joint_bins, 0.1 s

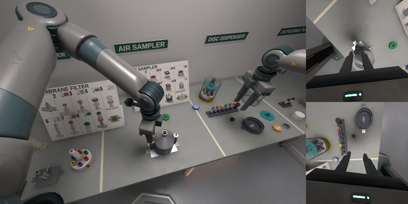R joints 104 57 -111 97 -83 80 -62, 611 -405 205, 0 1 -100, -99 -16 0, 50. L joints 107 17 -116 132 88 -64 -167, 398 45 164, 0 0 -100, 99 -14 0, 31. Torso joints 751. Base. Camera 136 7 676, 68 7 -73, 11 -99 0

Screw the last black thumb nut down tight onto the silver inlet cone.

121 126 127 120 125 123 99 100 132 139 126 133 129 127 134 63 128 128 128 128
